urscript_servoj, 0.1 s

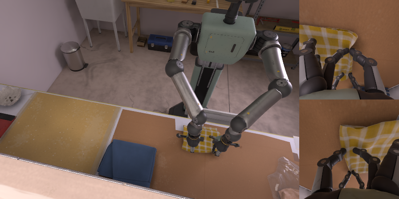R joints 92 8 -120 58 -59 22 -37, 642 -68 887, -3 13 -99, -100 -4 3, 15, tips 0 -16 145, 23 102 129, 0 17 146, -23 102 129. L joints 87 11 -109 60 -66 12 -35, 635 65 884, -1 -13 -99, 100 5 -1, 0, tips 0 9 146, 23 -85 141, 0 -6 148, -23 -87 141. Torso joints 791. Base. Camera 1161 -226 1979, -59 -13 -79, -22 97 1
servoj([1.5979, 0.1417, -2.0912, 1.0143, -1.0350, 0.3870, -0.6472]) # right
rq_move(224) # right
set_thumb([0.000, -0.016, 0.145]) # right
set_index([0.023, 0.102, 0.129]) # right
set_middle([0.000, 0.017, 0.146]) # right
set_ring([-0.023, 0.102, 0.129]) # right
servoj([1.5244, 0.1927, -1.9075, 1.0424, -1.1439, 0.2169, -0.6188]) # left
rq_move(255) # left
set_thumb([0.000, 0.009, 0.146]) # left
set_index([0.023, -0.085, 0.141]) # left
set_middle([0.000, -0.006, 0.148]) # left
set_ring([-0.023, -0.087, 0.141]) # left
set_torso([0.791])
set_base([0.000, 0.000, 0.0000])

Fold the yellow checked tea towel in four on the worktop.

servoj([1.6175, 0.1440, -2.0853, 1.0204, -1.0504, 0.3979, -0.6475]) # right
rq_move(183) # right
set_thumb([0.000, -0.029, 0.145]) # right
set_middle([0.000, 0.027, 0.147]) # right
set_ring([-0.023, 0.103, 0.130]) # right
servoj([1.5414, 0.2061, -1.8955, 1.0723, -1.1609, 0.2155, -0.6075]) # left
set_thumb([0.000, -0.018, 0.130]) # left
set_index([0.023, -0.079, 0.144]) # left
set_middle([0.000, 0.033, 0.121]) # left
set_ring([-0.023, -0.084, 0.143]) # left
set_base([0.000, 0.000, -0.0003])
